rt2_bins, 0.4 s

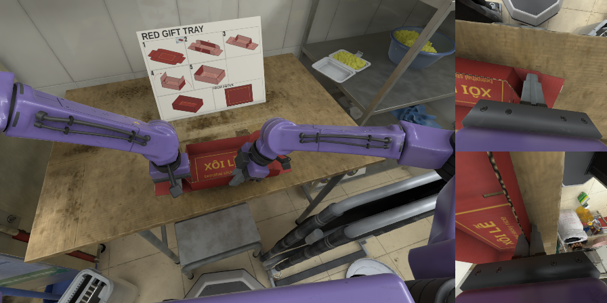R 415 -59 22, -4 50 -87, -100 -9 0, 5. L 416 107 21, -1 0 -100, -10 100 0, 0. Base. Head -6 54. Camera 122 -7 575, 58 -6 -81, -11 -99 0

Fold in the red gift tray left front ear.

0 128 128 128 128 128 128 255 138 91 128 128 128 128 255 128 128 128 128 128
